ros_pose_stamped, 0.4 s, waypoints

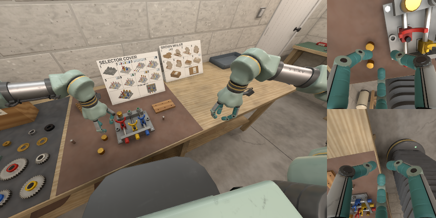R 370 -344 991, 0 0 -100, -88 47 0, 24, tips 0 -20 147, 17 10 147, -17 10 147. L 473 198 932, 0 0 -100, 50 -86 0, 41, tips 0 29 147, 25 -15 147, -25 -15 147. Base. Head -12 46. Camera 104 -18 1378, 67 -15 -72, -21 -98 0
right_pose: {position: {x: 0.3704, y: -0.3441, z: 0.9910}, orientation: {x: -0.515, y: 0.857, z: 0.000, w: 0.001}}
right_gripper: {position: 0.0239}
right_thumb: {thumb_x: 0.0000, thumb_y: -0.0201, thumb_z: 0.1469}
right_index: {index_x: 0.0173, index_y: 0.0103, index_z: 0.1470}
right_middle: {middle_x: -0.0171, middle_y: 0.0097, middle_z: 0.1470}
left_pose: {position: {x: 0.4733, y: 0.1978, z: 0.9316}, orientation: {x: 0.966, y: 0.260, z: 0.000, w: 0.001}}
left_gripper: {position: 0.0415}
left_thumb: {thumb_x: 0.0000, thumb_y: 0.0289, thumb_z: 0.1466}
left_index: {index_x: 0.0247, index_y: -0.0146, index_z: 0.1467}
left_middle: {middle_x: -0.0247, middle_y: -0.0145, middle_z: 0.1465}
base: {forward: 0.0000, left: 0.0000, turn_left: 0.000}
head: {pan: -0.215, tilt: 0.806}

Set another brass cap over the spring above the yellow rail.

right_pose: {position: {x: 0.3705, y: -0.3441, z: 0.9910}, orientation: {x: -0.515, y: 0.857, z: 0.000, w: 0.001}}
right_gripper: {position: 0.0242}
right_thumb: {thumb_x: 0.0000, thumb_y: -0.0204, thumb_z: 0.1469}
right_index: {index_x: 0.0174, index_y: 0.0104, index_z: 0.1470}
right_middle: {middle_x: -0.0172, middle_y: 0.0097, middle_z: 0.1470}
left_pose: {position: {x: 0.4060, y: 0.2327, z: 0.9169}, orientation: {x: 0.783, y: 0.622, z: 0.000, w: -0.001}}
left_gripper: {position: 0.0416}
left_thumb: {thumb_x: 0.0000, thumb_y: 0.0290, thumb_z: 0.1466}
left_index: {index_x: 0.0241, index_y: -0.0142, index_z: 0.1466}
left_middle: {middle_x: -0.0251, middle_y: -0.0146, middle_z: 0.1464}
base: {forward: -0.0001, left: 0.0001, turn_left: 0.000}
